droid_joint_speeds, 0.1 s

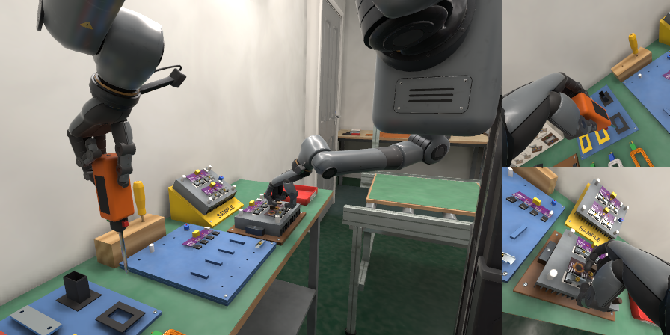R joints -9 31 -44 118 -15 -68 60, 427 -136 63, 0 2 -100, 99 -10 0, 12, tips 17 26 108, 26 65 109, 6 44 75, -13 40 67. L joints 73 115 -90 115 -94 36 -152, 484 389 290, -3 -2 -100, -100 -9 3, 35, tips 15 -21 123, 26 -71 124, 6 -73 124, -14 -43 57. Torso joints 807. Base. Camera 38 665 414, 51 -82 -24, -85 -52 -2

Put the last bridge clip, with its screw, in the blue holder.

[0.01, -0.04, -0.03, -0.14, -0.05, 0.10, 0.04, 0.88, 0.000, 0.000, 0.000, 0.000, 0.000, 0.000, 0.000, 0.000, 0.000, 0.000, 0.000, 0.000, 0.00, 0.00, 0.00, 0.00, -0.01, 0.01, 0.01, 0.79, 0.000, 0.000, 0.000, 0.000, 0.000, 0.000, 0.000, 0.000, 0.000, 0.000, 0.000, 0.000, 0.000, 0.000, 0.000, 0.00]
